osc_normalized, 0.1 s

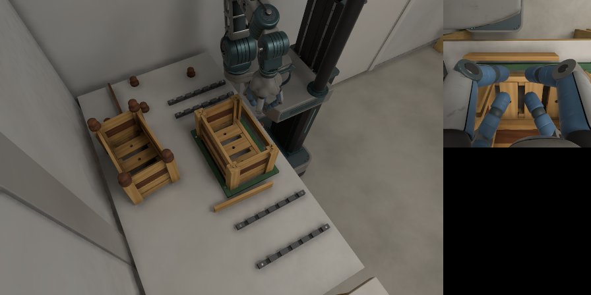R 244 186 171, 0 0 -100, 71 71 -1, 36, tips 0 -28 158, 28 0 157, 0 27 157, -28 0 157. Base. Camera 683 710 979, -24 -45 -86, -89 46 1

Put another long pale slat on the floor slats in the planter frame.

[0.000, -0.004, -0.143, 0.000, 0.000, 0.000, 0.55, 0.000, 0.000, 0.000, 0.000, 0.000, 0.000, 0.000, 0.000, 0.000, 0.000, 0.000, 0.000, 0.000, 0.000, 0.000]
